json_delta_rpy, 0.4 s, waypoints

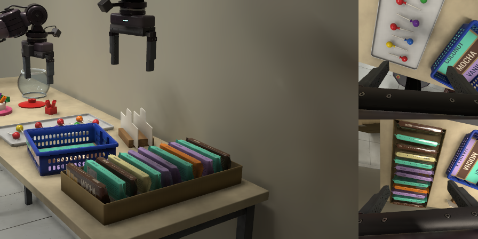R 343 -518 350, 0 0 -100, 0 100 0, 110. L 439 -7 220, 0 0 -100, 0 -100 0, 110. Base. Camera -553 -1344 564, 77 57 -28, 61 -79 4

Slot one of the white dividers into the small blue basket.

{"right": {"position": {"x": 6.5, "y": -5.2, "z": -4.7}, "rotation": {"roll": 0.3, "pitch": 0.3, "yaw": 0.0}}, "left": {"position": {"x": 6.2, "y": -5.2, "z": -3.1}, "rotation": {"roll": 0.3, "pitch": 0.4, "yaw": 0.0}}, "base": {"forward": 67.0, "left": -56.6, "turn_left": -2.1}}
